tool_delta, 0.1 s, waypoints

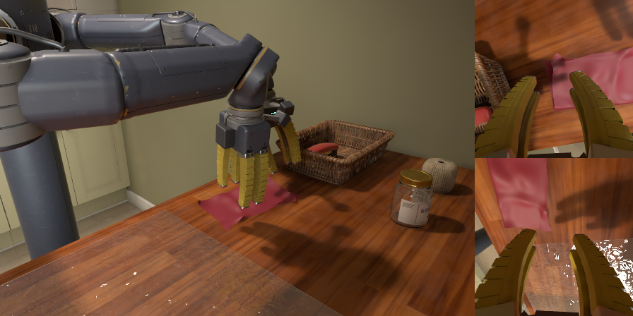R 0 304 579, -7 99 12, 52 14 -84, 57. L 101 323 742, 27 93 -24, -84 10 -54, 51. Camera 397, -1 38 93, 100 1 0

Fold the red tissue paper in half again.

R501490506498500500486 L509502508500500500460
